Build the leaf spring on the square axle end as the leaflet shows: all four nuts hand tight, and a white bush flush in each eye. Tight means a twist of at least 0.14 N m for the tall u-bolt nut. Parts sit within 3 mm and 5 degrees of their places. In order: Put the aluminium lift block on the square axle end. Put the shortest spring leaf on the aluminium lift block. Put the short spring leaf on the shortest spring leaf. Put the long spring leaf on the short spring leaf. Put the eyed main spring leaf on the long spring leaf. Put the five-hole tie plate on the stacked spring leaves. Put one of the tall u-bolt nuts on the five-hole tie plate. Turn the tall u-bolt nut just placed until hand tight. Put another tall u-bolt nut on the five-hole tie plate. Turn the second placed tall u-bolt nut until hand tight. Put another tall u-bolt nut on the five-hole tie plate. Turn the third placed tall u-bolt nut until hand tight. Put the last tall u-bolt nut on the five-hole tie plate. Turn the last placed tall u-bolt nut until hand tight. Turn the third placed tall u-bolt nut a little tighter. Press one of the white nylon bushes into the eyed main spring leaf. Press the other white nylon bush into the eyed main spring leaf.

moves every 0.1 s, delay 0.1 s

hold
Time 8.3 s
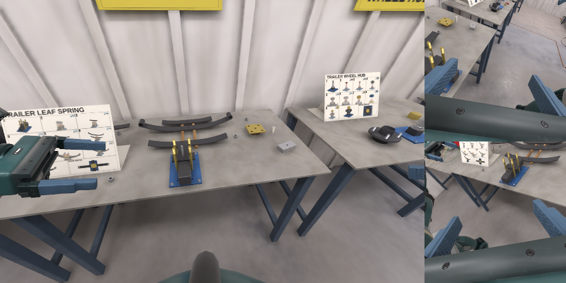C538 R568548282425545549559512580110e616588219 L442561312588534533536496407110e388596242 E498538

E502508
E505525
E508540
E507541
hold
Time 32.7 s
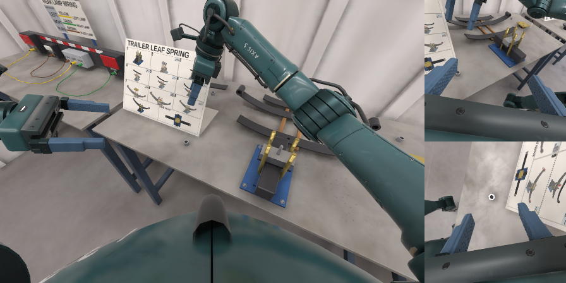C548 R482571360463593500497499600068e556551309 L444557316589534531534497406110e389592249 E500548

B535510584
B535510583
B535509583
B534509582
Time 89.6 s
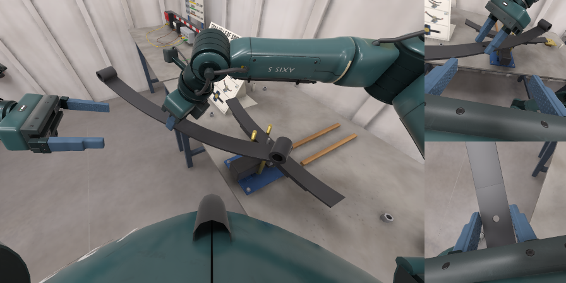C548 R474575333457586526551499586044e574528311 L444557316589534531534496406110e388592247 E500548

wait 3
R502496500
hold
R501496499
hold
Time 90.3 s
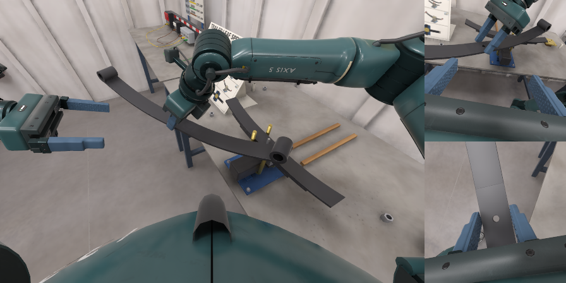C548 R475575334457586526551500586044e574528311 L444557316589534531534496406110e388592247 E500548

hold
B500500497
B500499487
B500499473
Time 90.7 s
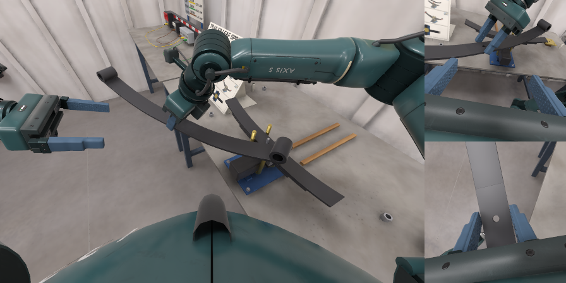C548 R475575334457586526551499586044e574528312 L444557316589534531534496406110e388592247 E500548

B501498458
B501498446
B501497437
B501497431
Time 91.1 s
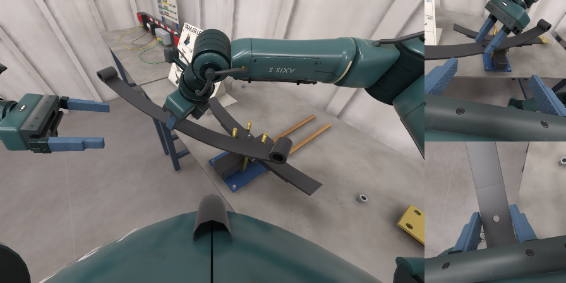C548 R475575334457586526551499586044e572528313 L444557316589534530534496406110e388592244 E500548

B501496427
B501496426
B501497429
B500497435
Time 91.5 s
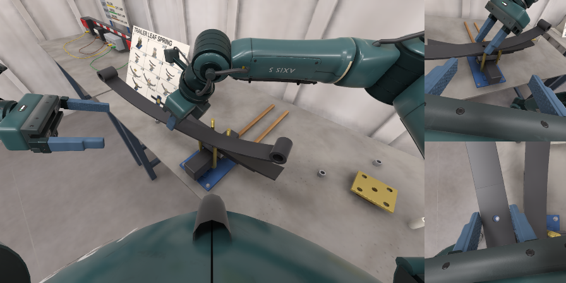C548 R475575334457586526551500586044e572528313 L444557316589534530533496406110e387592244 E500548

B500497442
B501498453
B501499466
B500499481
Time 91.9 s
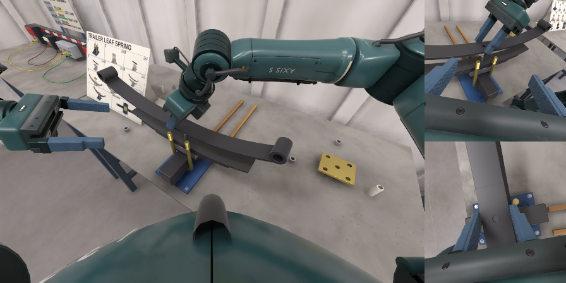C548 R475575334457586526551500586044e573528312 L444557316589534530534496406110e387592246 E500548

hold
hold
hold
hold
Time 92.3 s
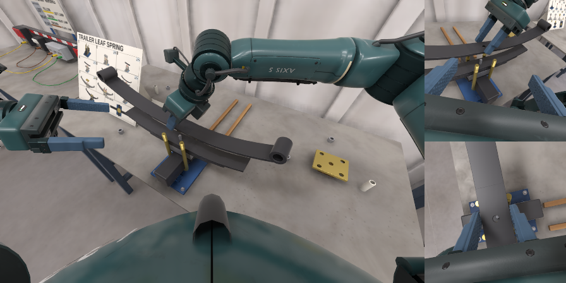C548 R475575334457586526551499586044e574528311 L444557316589534530534496406110e388592247 E500548

hold
R501499498500500500500
R500503498500500499500
R499507498500499499500
R499508498500499499500
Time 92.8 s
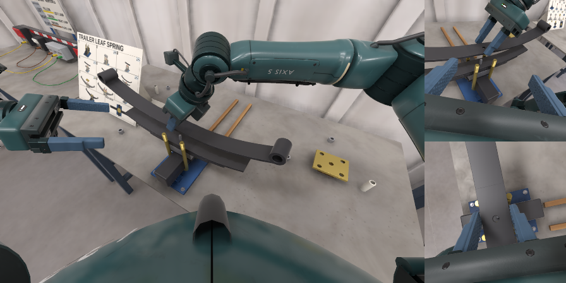C548 R474576333458587526551499586044e574528311 L444557316589534531534496406110e388592247 E500548

R500506498
R501501499
hold
R501496499
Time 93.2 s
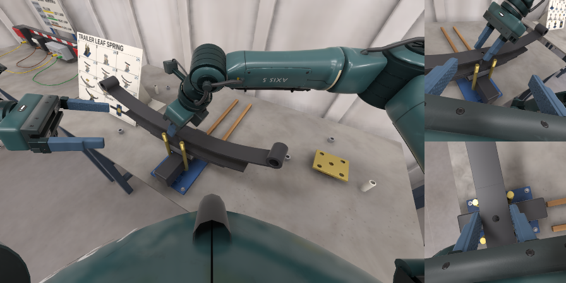C548 R474580333458587525550499587044e573530312 L444557316589534531534496406110e388592247 E500548

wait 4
R500495498
hold
hold
hold
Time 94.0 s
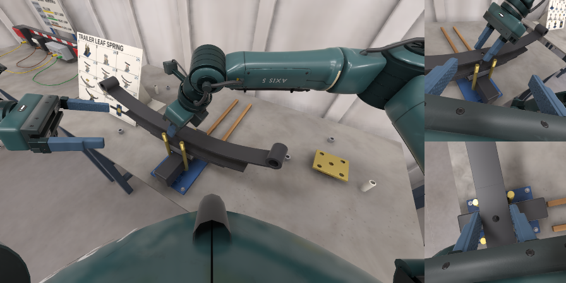C548 R474580333458587525550499587044e573530312 L444557316589534531534496406110e388592247 E500548

R501498499
R501500500
R501503500
R501505500
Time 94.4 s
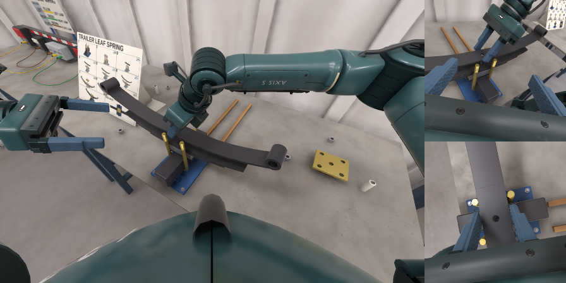C548 R474582333458587525550499587044e573531312 L444557316589534531534496406110e388592247 E500548

R501507499
R501507498
R501507498
R501506499
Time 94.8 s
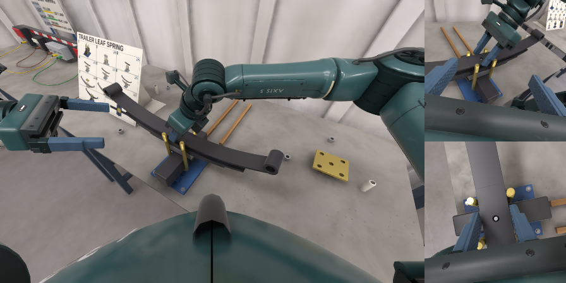C548 R474587333458587525550499587044e573533312 L444557316589534531534496406110e388592247 E500548

R501504500
R501502499
R501499499500501500500
hold
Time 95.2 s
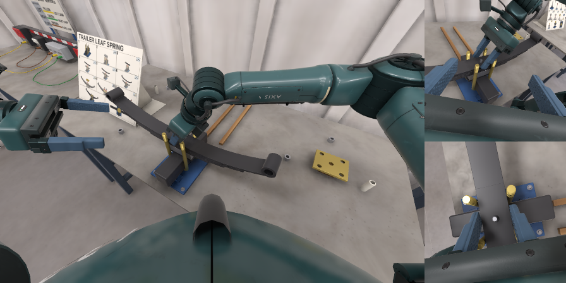C548 R474589333458587525550499587044e573535312 L444557316589534531534496406110e388592247 E500548

hold
R501496499
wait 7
R501496499500500500512
R500500499
R501503499
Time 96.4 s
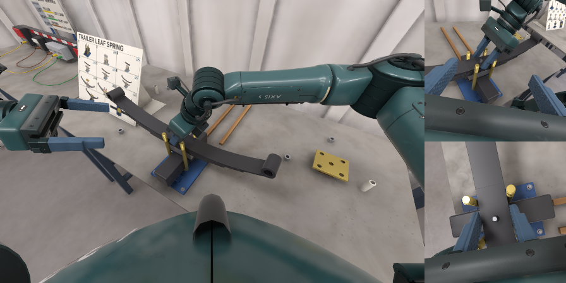C548 R474589333458587525550500586047e573535312 L444557316589534531534496406110e388592247 E500548

hold
R500503500
hold
hold
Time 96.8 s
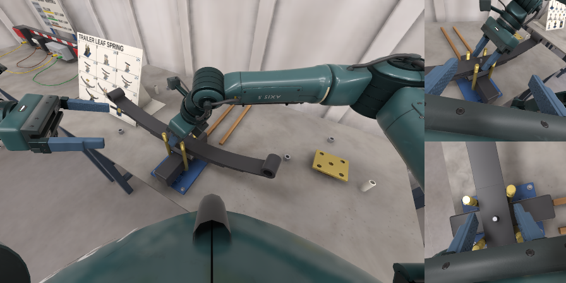C548 R474590333458587525551499586056e573536312 L444557316589534531534496406110e388592247 E500548

hold
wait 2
R501500501
hold
hold
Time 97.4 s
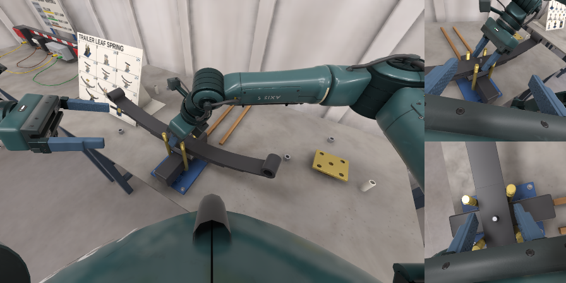C548 R474590334458587525550499586056e573536312 L444557316589534531534496406110e388592247 E500548

R500500500500500500460
R500500500500500500460
R500500500500500500460
R500500500500500500460
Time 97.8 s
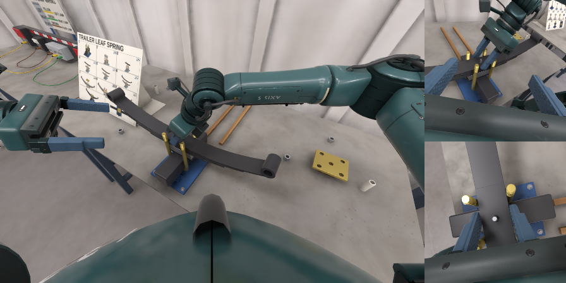C548 R474590333458587525550500586044e573536312 L444557316589534531534497406110e388592247 E500548

R500500500500500500490
R500500500500500500490
R500500500500500500490
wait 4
R500500500500499500500
hold
hold
R500500500500499500500
hold
hold
R500500500500499500512
hold
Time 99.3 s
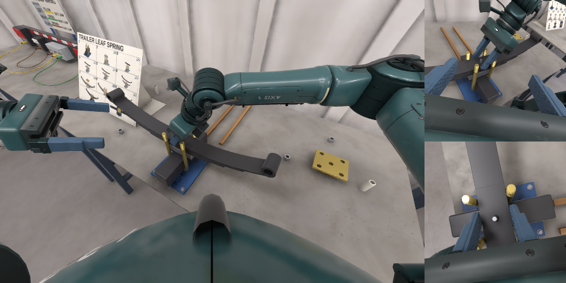C548 R474590333458587525550500587044e573536312 L444557316589534531534496406110e388592247 E500548

hold
hold
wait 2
R500493500500500500540
R500485500500500500540
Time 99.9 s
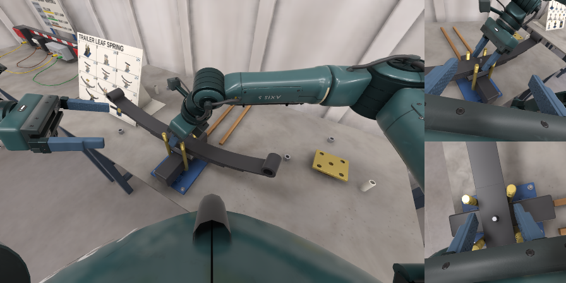C548 R474590333458587524549500587056e573536312 L444557316589534531534496406110e388592247 E500548

R500473500500500500540
R500466500500500500540
R500470500500500500533
R500479500
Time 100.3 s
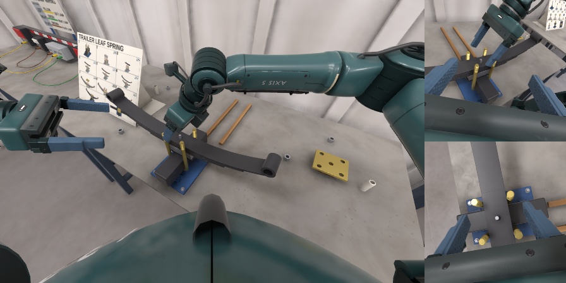C548 R474580334458587524549499587086e573531312 L444557316589534531534496406110e388592247 E500548

R500490500
hold
hold
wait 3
R500499500500499501500
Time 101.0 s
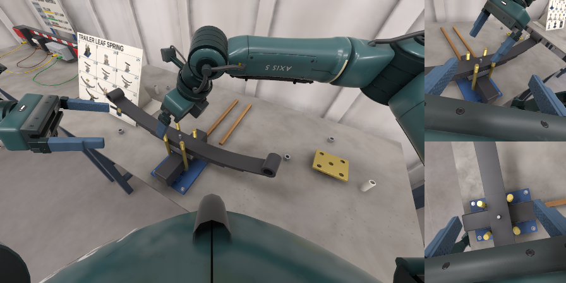C548 R474574334458587524549499587110e573528312 L444557316589534531534496406110e388592247 E500548

R501499500
R503498501499498503500e505512500
R504497502498498504500e508520500
R507496503497498505500e510524499
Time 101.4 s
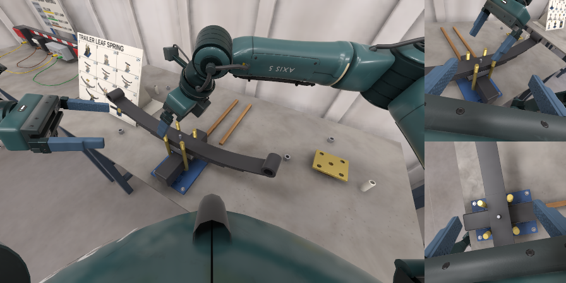C548 R475574334455586522547502588110e575530312 L444557316589534531534496406110e388592247 E500548

R510496505497497506500e512526497
R513497508497497507500e515529495
R519498511498498507500e518533492
R525499513498499507500e520535489
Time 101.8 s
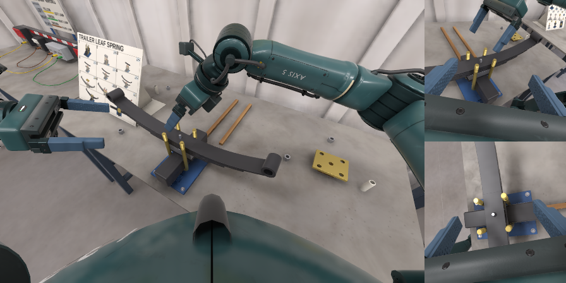C548 R479571336446583517543510590110e580541310 L444557316589534531534496406110e388592247 E500548

R532502514498499507500e521538485
R538506516499500506500e522539481
R546511517500501506500e523539477
R552515516500502505500e524537473
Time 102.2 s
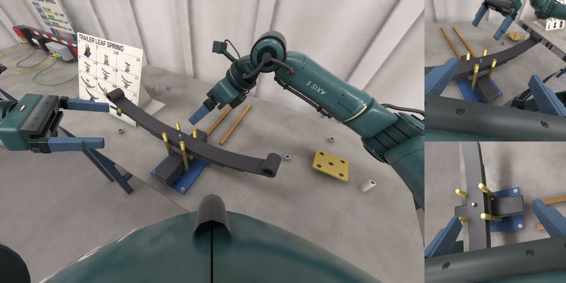C548 R493573343438577515541516590110e589558304 L444557316589534531534497406110e388592247 E500548

R560519515500503503500e524534469
R565522511501504501500e523531466
R569525506501504499500e524527463
R571527501501504497500e524522461
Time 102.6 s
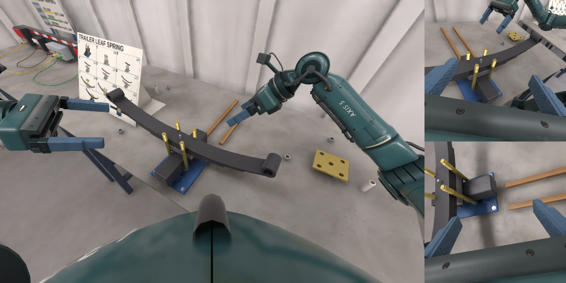C548 R520581349435574518544518588110e600573291 L444557316589534531534497406110e388592247 E500548

R573527497501503496500e523517460
R573525491502503494500e521513460
R570523486501502493500e519509462
R567520483501501492500e518504464
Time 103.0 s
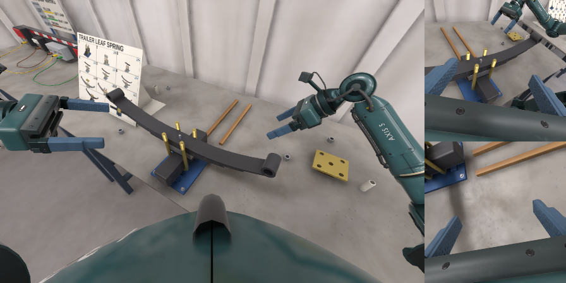C548 R551592347440577523550513586110e610581273 L444557316589534531534496406110e388592247 E500548

R562516481501501491500e517500467
R557512480500500491500e515497470
R550509479500499491500e513495474
R543506481500499492500e511494477
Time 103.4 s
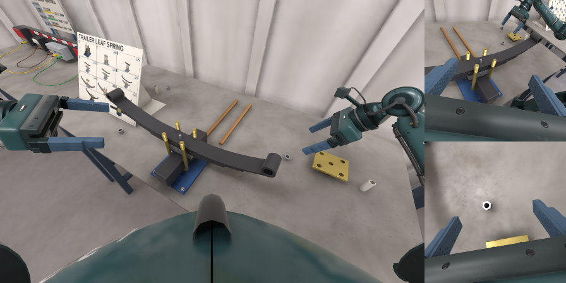C548 R578599339450583524552506585110e617581258 L444557316589534531534496406110e388592247 E500548

R536504483500499493500e509494481
R529502485499499493500e507494486
R522501488499499494500e506495490
R515500492500499496500
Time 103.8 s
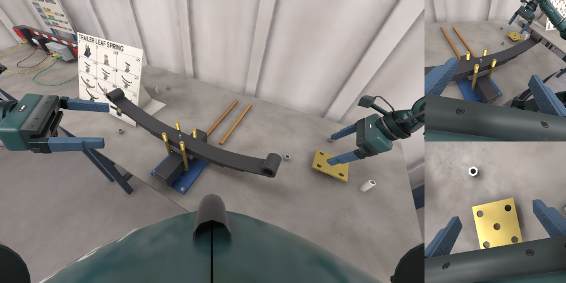C548 R593600332459588523551501586110e621579249 L444557316589534531534496406110e388592247 E500548

R509500495500499498500
R504500498
hold
hold
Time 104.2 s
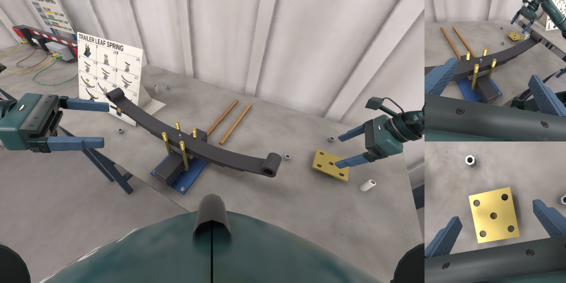C548 R596600330461589523550500587110e623577247 L444557316589534531534496406110e388592247 E500548

R499506498
R498513496
R498521495499501500500
R498525495
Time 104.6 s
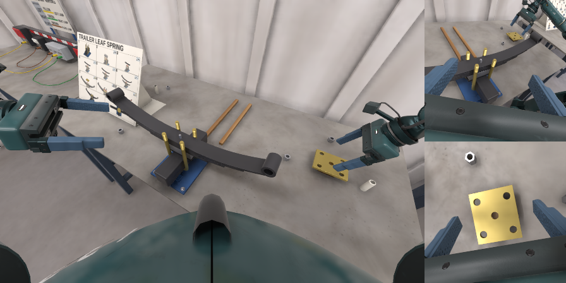C548 R596604329461589523550500587110e622578245 L444557316589534531534497406110e388592247 E500548

R499525497
R500521499
R500515500
R500509500
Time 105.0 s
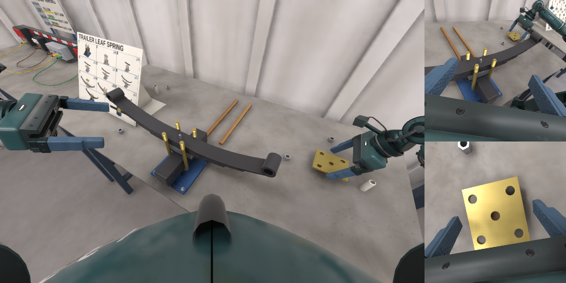C548 R595614327461589522551501586110e620581242 L444557316589534531534496406110e388592247 E500548

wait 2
R500500500
hold
R500500500500500500460
R500500500500500500460
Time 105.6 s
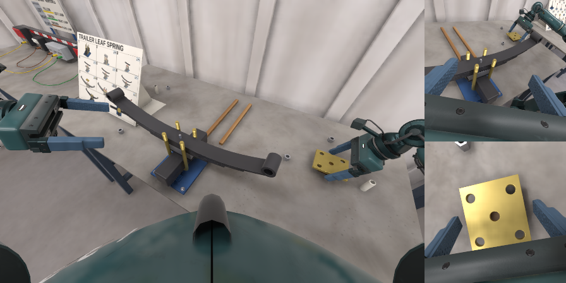C548 R595615327461589523551500586110e620582242 L444557316589534531534496406110e388592247 E500548

R500500500500500500460
R500500500500500500460
R500500500500500500460
R500500500500500500490
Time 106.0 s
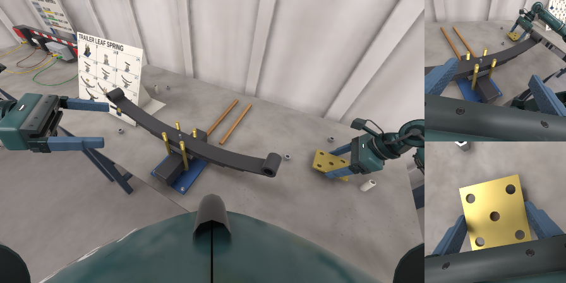C548 R595615327461589523551500586086e620582242 L444557316589534531534496406110e388592247 E500548

R500499500500500500490
R500496500500500500490
R500490500e499500502
R500481500
R499476500
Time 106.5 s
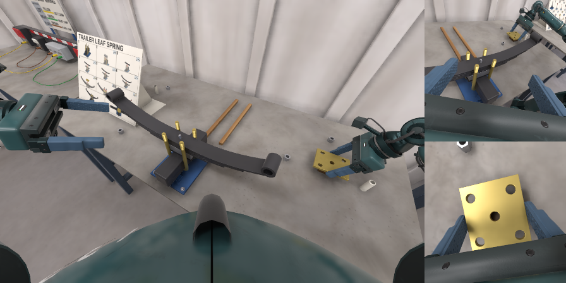C548 R595613327461589522551501586086e620582242 L444557316589534531534496406110e388592247 E500548

R500477500
R500484500
R500492500
hold
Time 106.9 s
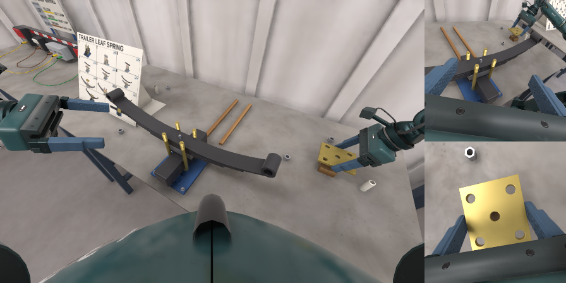C548 R595606327461589522551501586086e621580243 L444557316589534531534496406110e388592247 E500548

R500498500
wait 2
R499499500
R495499502
R490498505500501500500
R484498508
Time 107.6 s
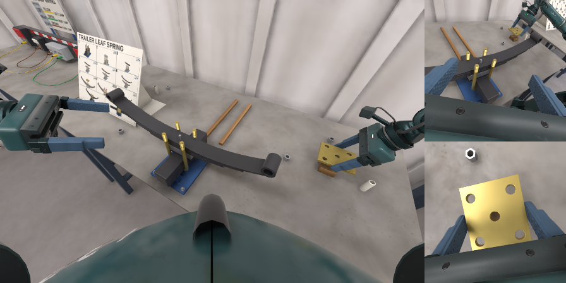C548 R594606328461589522551500586086e621580244 L444557316589534531534496406110e388592247 E500548

R479497510501501501500
R474497512501502501500
R470495514
R465493515e493501524
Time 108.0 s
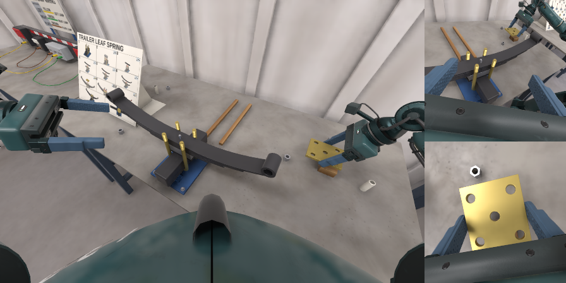C548 R585605332461589523552500585086e619581249 L444557316589534531534496406110e388592247 E500548

R461491516e492500527
R457489516500501501500e490499530
R453486515e487498533
R448483514e485496536
